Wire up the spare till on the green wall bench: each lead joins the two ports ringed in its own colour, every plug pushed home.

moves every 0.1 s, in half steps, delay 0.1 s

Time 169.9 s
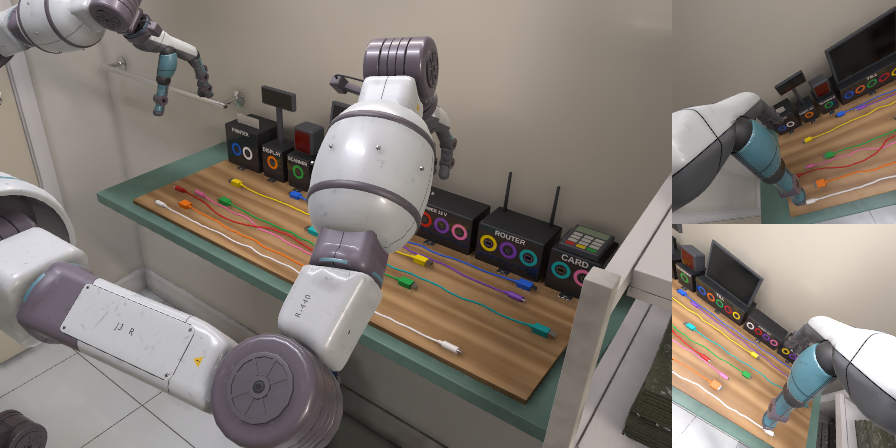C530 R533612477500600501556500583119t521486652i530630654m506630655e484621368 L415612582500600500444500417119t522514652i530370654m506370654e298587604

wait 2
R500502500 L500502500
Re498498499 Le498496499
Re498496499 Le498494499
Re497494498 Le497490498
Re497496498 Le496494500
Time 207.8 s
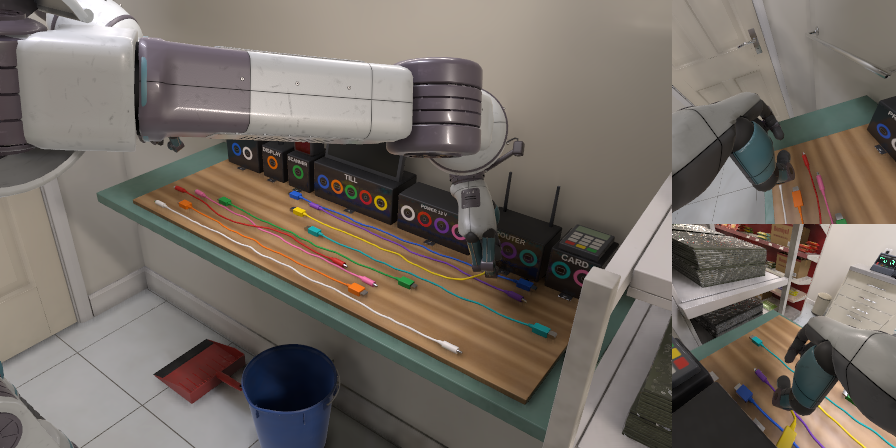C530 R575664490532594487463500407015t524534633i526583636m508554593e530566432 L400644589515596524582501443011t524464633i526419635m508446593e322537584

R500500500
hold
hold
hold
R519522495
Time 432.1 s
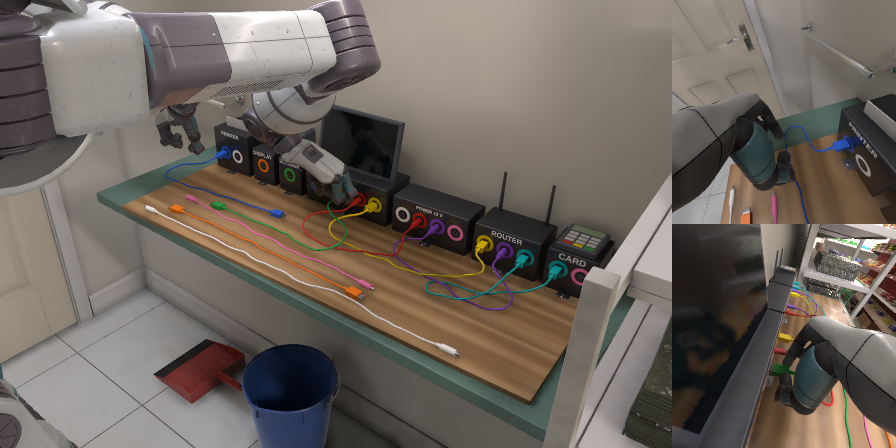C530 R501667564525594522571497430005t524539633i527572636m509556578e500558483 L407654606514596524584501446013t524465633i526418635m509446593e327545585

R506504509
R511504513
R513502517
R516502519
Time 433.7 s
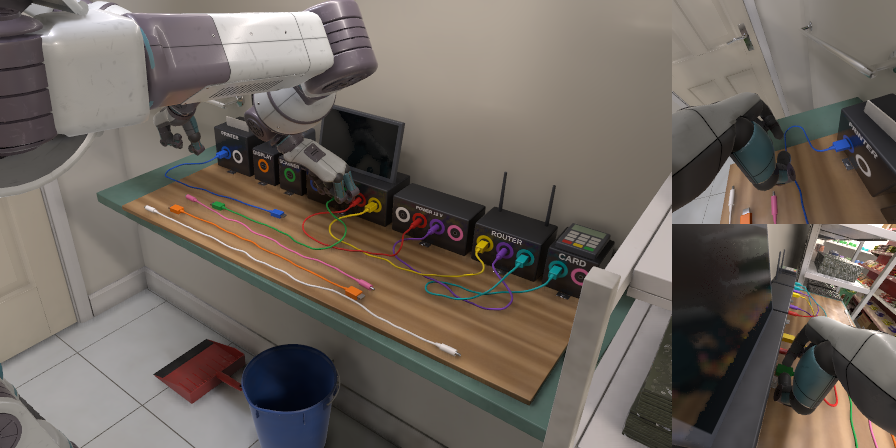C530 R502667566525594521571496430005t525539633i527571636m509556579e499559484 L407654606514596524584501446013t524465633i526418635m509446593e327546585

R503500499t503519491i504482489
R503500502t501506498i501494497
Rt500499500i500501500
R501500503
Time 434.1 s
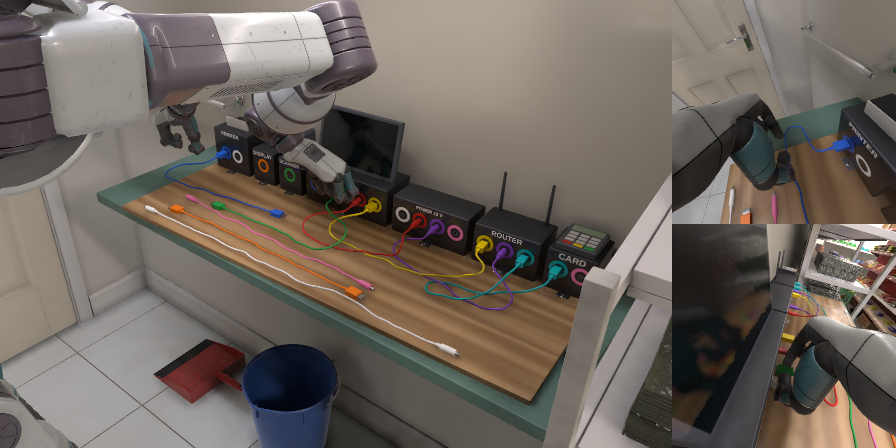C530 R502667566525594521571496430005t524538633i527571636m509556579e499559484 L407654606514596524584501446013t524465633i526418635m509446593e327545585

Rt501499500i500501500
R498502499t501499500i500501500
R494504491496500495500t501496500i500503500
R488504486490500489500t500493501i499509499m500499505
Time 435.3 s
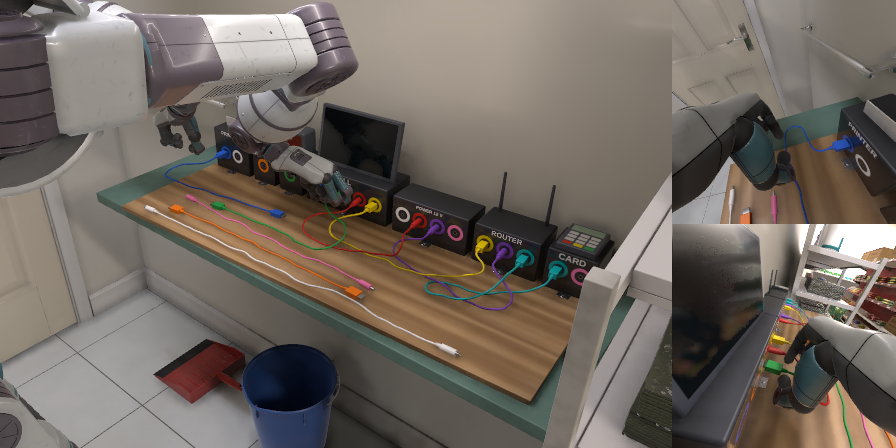C530 R499668561539592510569478431011t524536633i526581635m509554592e491562490 L407654606514596524584501446013t524465633i526418635m509446593e327545585

R497498501i500497500
R494498499t500502500i500495500
hold
Rt500503499i500495500
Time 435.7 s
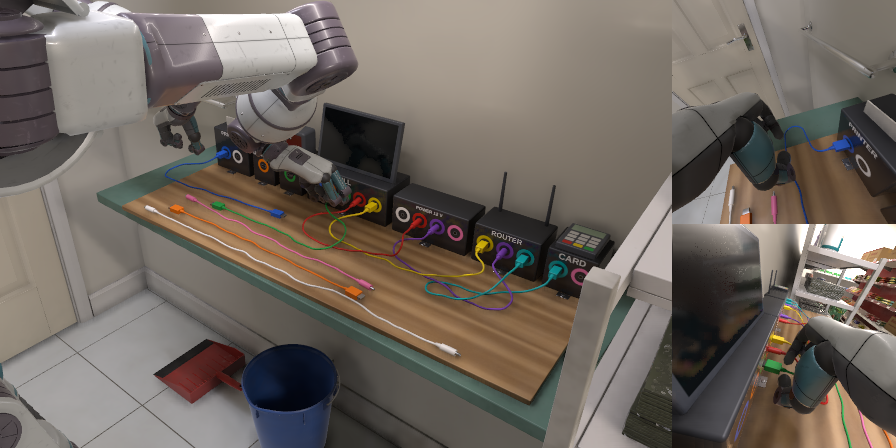C530 R498668561539592510569478431008t524537634i526577635m509554592e491561490 L407654606514596524584501446013t524465633i526418635m509446593e327545585

Rt500503500i500495501
Rt500503500
Rt500503500i500495500
R503500499t500504500i501494500
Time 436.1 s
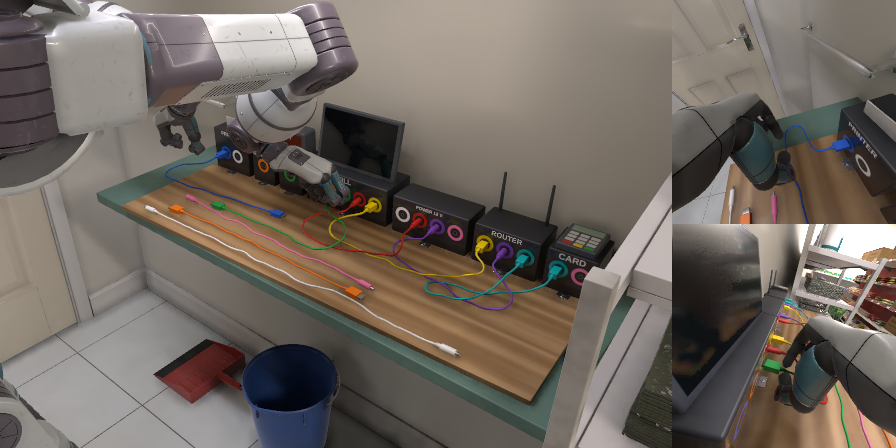C530 R498668561539592510569478431002t524540633i527572636m509554592e491561490 L407654606514596524584501446013t524465633i526418635m509446593e327545585

R503498499t500504500i501494500
R503498502t500504500
R506498509t501503499i501496498
R511500516t502510495i502489493m500500497
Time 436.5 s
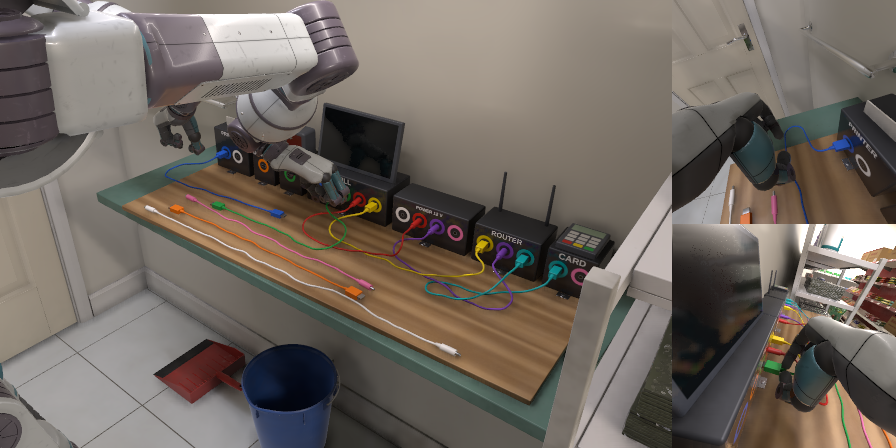C530 R499668561539592510569478431000t523543634i527568637m509554592e491561490 L407654606514596524584501446013t524465633i526418635m509446593e327545585

R517500522t503517491i504482488m500499496
R519500526t504521488i505477485
R518500528m500500496
R514500527m500500496
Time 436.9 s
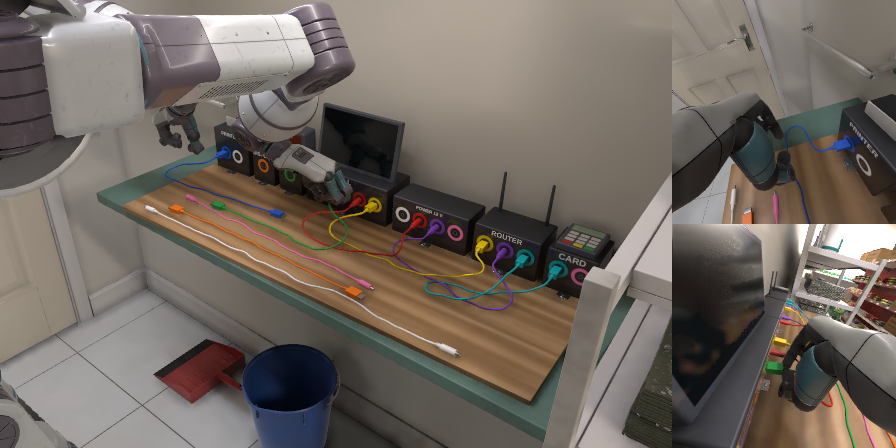C530 R500668562539592509569478431000t520548631i527569637m509553588e490562490 L407653605515596524584501446013t524465633i526418635m509446593e327545585

R514500527500498500500t506517491m500500496
R513500524m500500496
R505500515
R499502506t507517491i506475484m500500496
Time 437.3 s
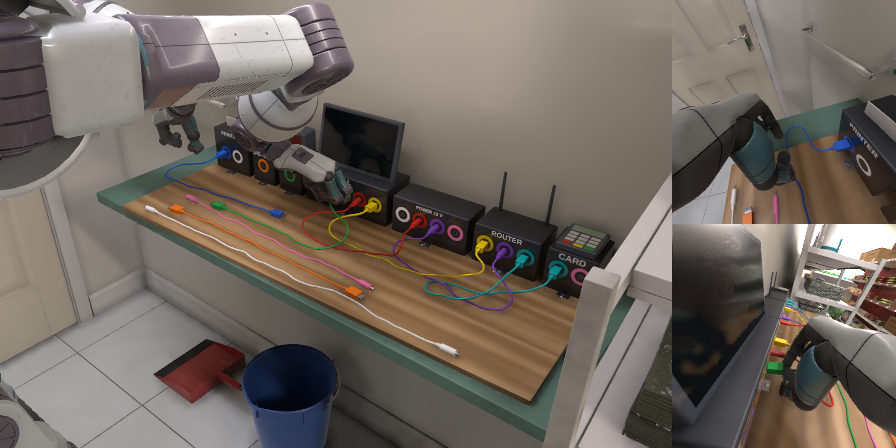C530 R500667562540591510568477431000t520549631i527569637m509554583e491562490 L407653606515596524584501446013t524465633i526418635m509446593e327545585

R497502505
hold
Rm500502498
hold
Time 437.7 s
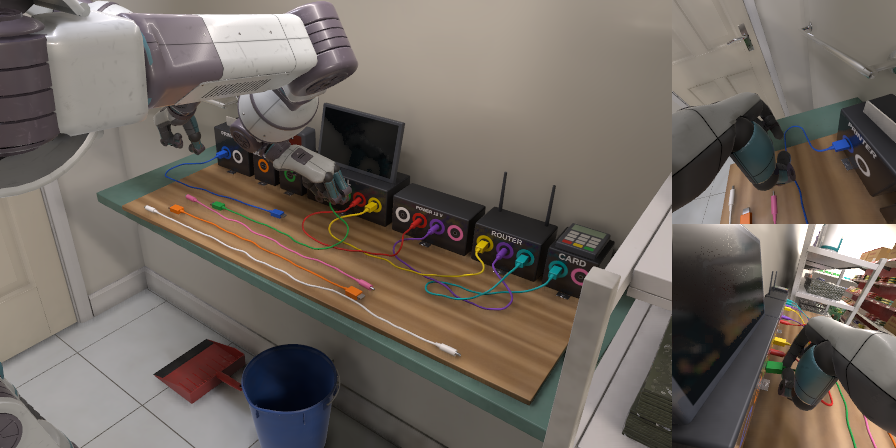C530 R500668562540591510569478431000t522549631i527568637m509554580e491562490 L407654606514596524584501446013t524465633i526418635m509446593e327545585

hold
R500502507
R500506507
R504506512
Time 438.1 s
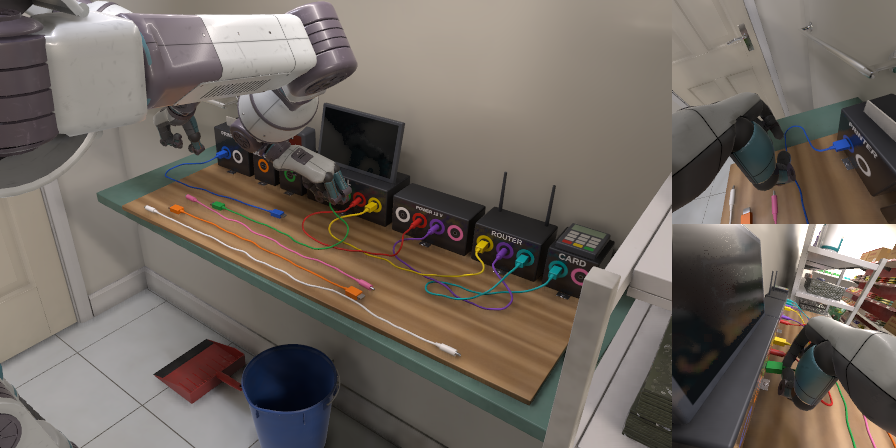C530 R500668562539591510569478431000t522549631i527567637m509555579e491562490 L407654606514596524584501446013t524465633i526418635m509446593e327545585

R508504517
R511500523
R514500527
R517500529
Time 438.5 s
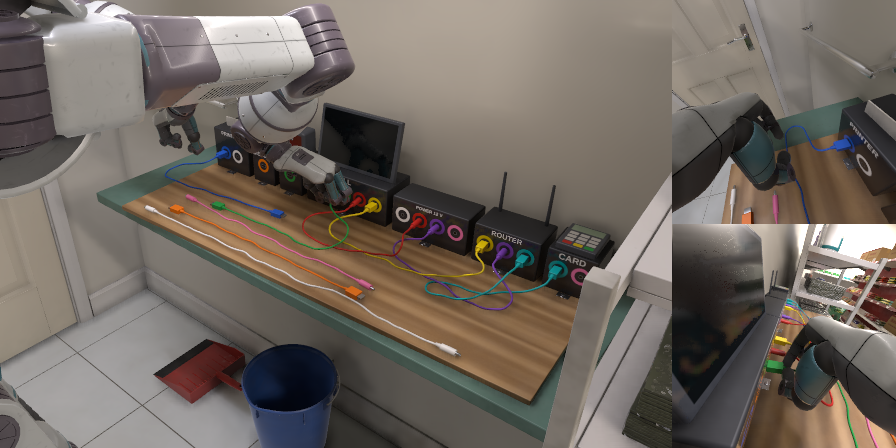C530 R500668562539591510569478431000t522549631i527568637m509555579e490563490 L406654605514596524584501446013t524465633i526418635m509446593e327546585

R519500530
R519500530
R518500528
R508500517
R501500505
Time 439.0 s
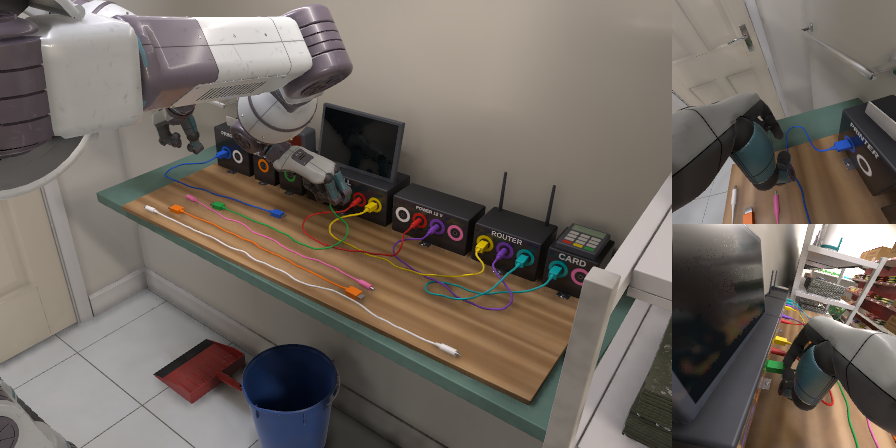C530 R500668563540591510568478431000t522549631i527568637m509555579e490563490 L406653605515596524584501446013t524465633i526418635m509446593e327545585

R500502504
R500502504
hold
hold
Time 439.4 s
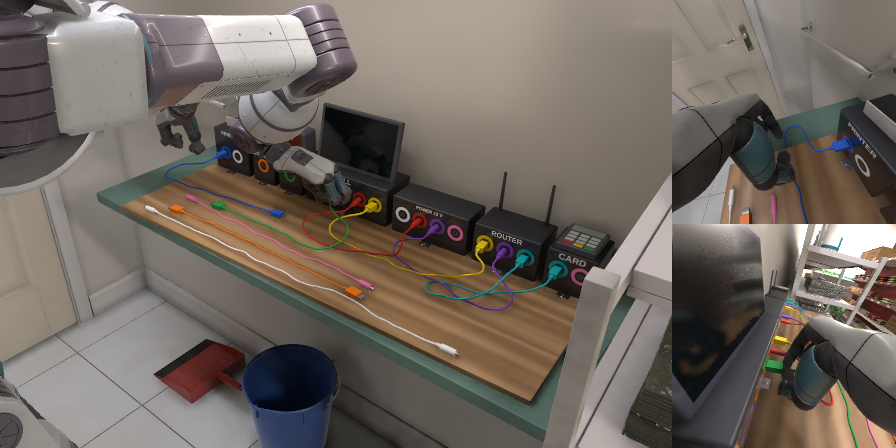C530 R500668562540591510569478431000t523549631i527567637m509555579e491562490 L407654606514596524584501446013t524465633i526418635m509446593e327545585

R498500503
R496500500t503511494i503486489m500500503
Rt502497500i500502496m500498508
R494500499t501487503i498513498m500499509
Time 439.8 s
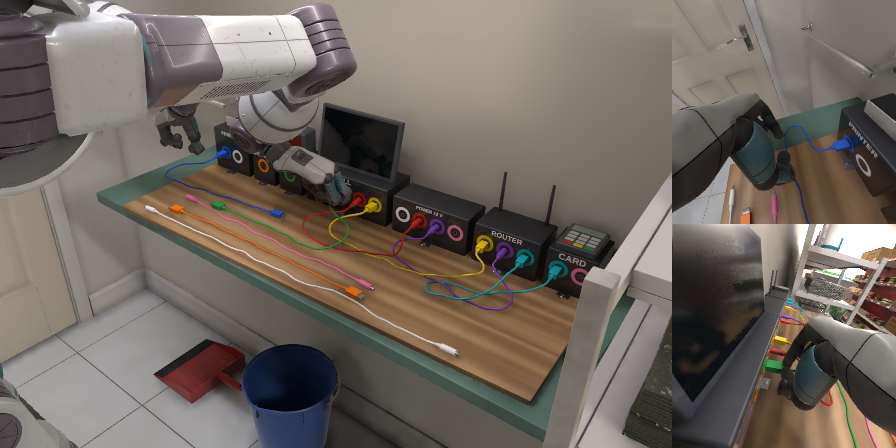C530 R500669562539591510569478431000t523548631i528567636m509555580e491562490 L407654606514596524584501446013t524465633i526418635m509446593e327546585

Rt500485504i498515500m500500508
R498496496t500487502i498514501m499501507
Rt500495500i499505501
R499496497t500500499
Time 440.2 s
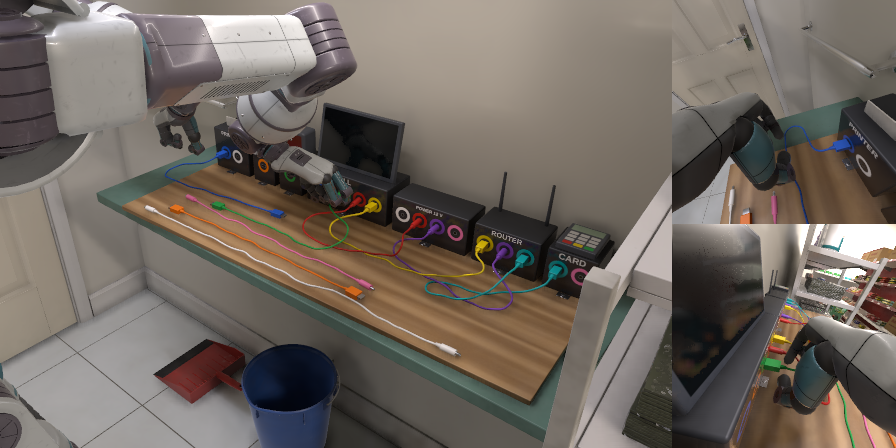C530 R499668562539591510569478431015t524534634i526583635m509554591e491562490 L407654606514596524584501446013t524465633i526418635m509446593e327546585

R492482490500506500500m500500501
R484464481502512501500i500499500
R479456473502522504500
R479462469502532504500
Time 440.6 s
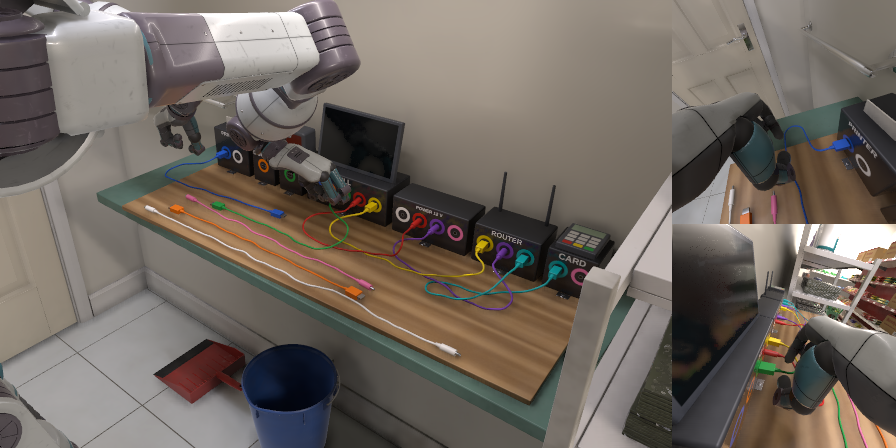C530 R497664559539592508566479428014t524535633i526582636m508555593e494559488 L407654606514596524584501446013t524465633i526418635m509446593e327545585

R484474465502538504500
R490482459502540504500
R499488455502540504500
R506492452502540504500
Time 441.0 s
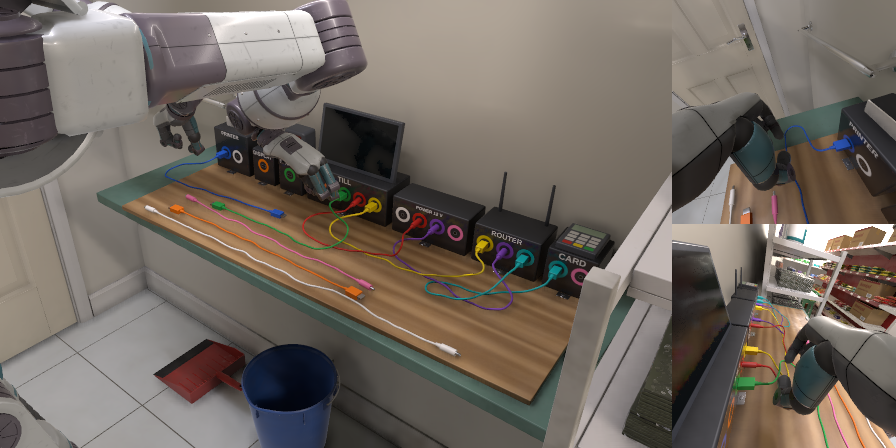C530 R494659551538592501545482413014t524535633i526582636m508554593e497560485 L407654606514596524584501446013t524465633i526418635m509446593e327546585

R512496449502540504500
R514498450504538505500e527494472
R514502450504538505500e525482475
R513498452505538503500e527482474
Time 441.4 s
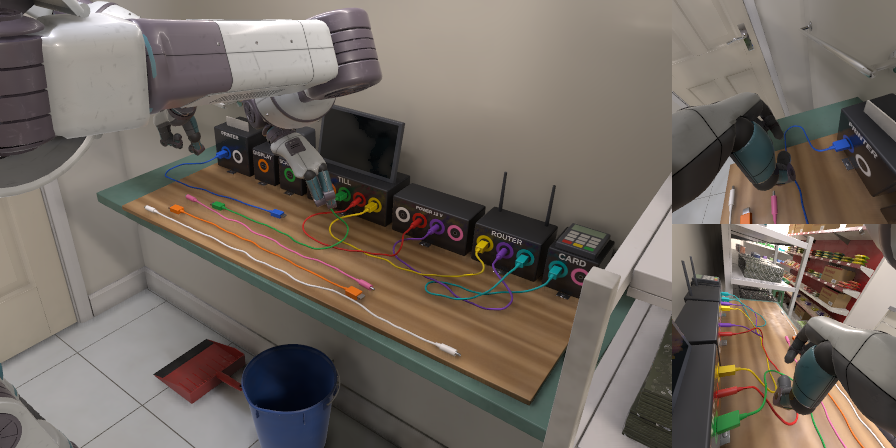C530 R496658540535594494521486403014t524535633i526582636m508554593e503559479 L407654606514596524584501446013t524465633i526418635m509446593e327545585

R514504450502540504500e529488471
R515500453503540502500e529482471
R516496454505540503500e532482466
R514498450505538503500
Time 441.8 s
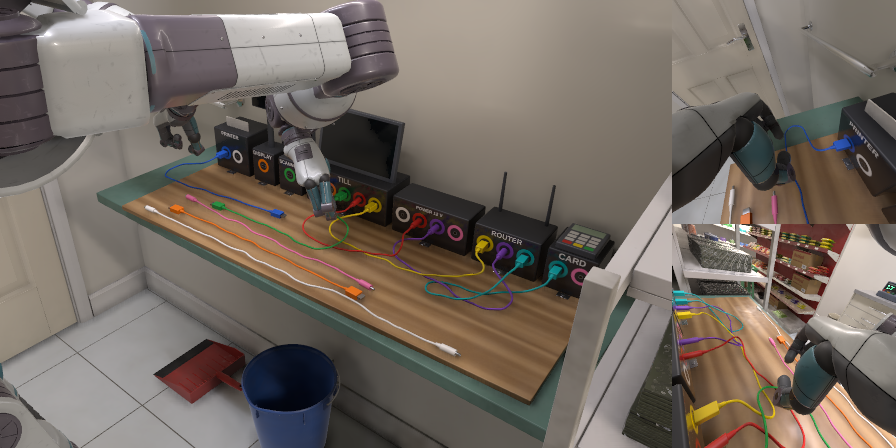C530 R498658530531594488494489401014t524535633i526582636m508554593e509556473 L407654606514596524584501446013t524465633i526418635m509446593e327545585

R515502448503538502500
R516500451504538500500
R516500451506540501500
R514502450506540501500
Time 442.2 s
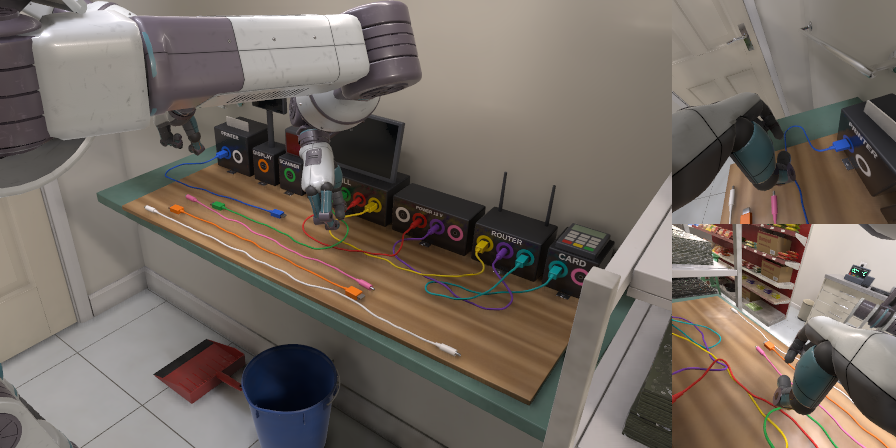C530 R501658520527595483468493406014t524535633i526582636m508554593e517557462 L407654606514596524584501446013t524465633i526418635m509446593e327545585

R514502450504538500500
R514502450504538500500
R513508452504538500500
R514516454505538499500
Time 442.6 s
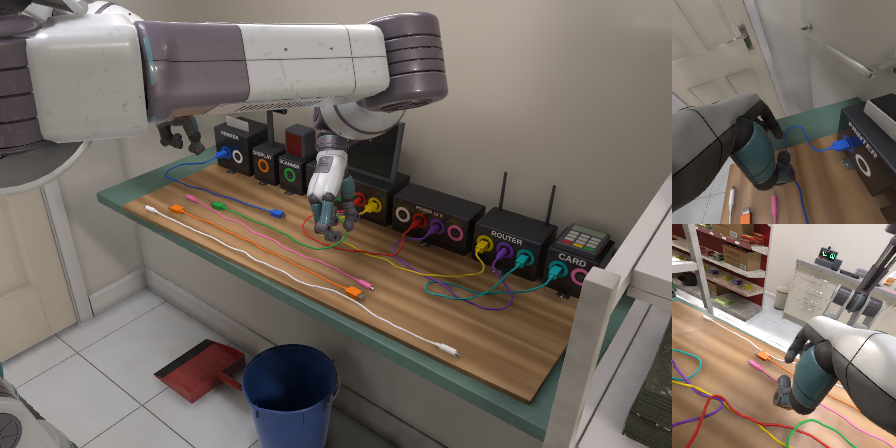C530 R504659510522596480443496418014t524535633i526582636m508554593e524557449 L407654606514596524584501446013t524465633i526418635m509446593e327545585

R511528467504536498500
R507532481504532498500
R501524494503520499500
R501510498502508501500
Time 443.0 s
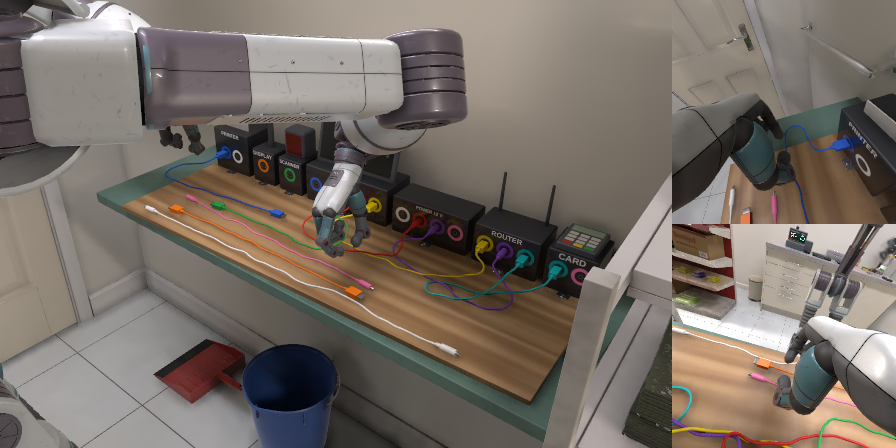C530 R505664503518596478425499434014t524535633i526582636m508554593e527561441 L407654606514596524584501446013t524465633i526418635m509446593e327545585

hold
hold
R512518488500500500500t500501500i500498500
R525536478t500499500i500499500
